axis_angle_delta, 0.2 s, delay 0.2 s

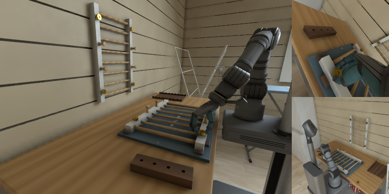R 250 412 61, -9 -2 -100, 95 31 -9, 18, tips 12 24 104, 21 54 105, 6 55 105. Base. Camera 207 930 309, 46 -85 -24, -88 -47 0

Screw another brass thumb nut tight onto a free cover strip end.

position: -0.3 -0.2 -0.2; rotation: 0.00 -0.02 -1.00 55.5; gripper: 0.3; thumb: 0.3 2.1 -0.8; index: -0.2 -0.9 -0.4; middle: -0.1 -1.2 -0.5
base: 0.0 0.0 0.0
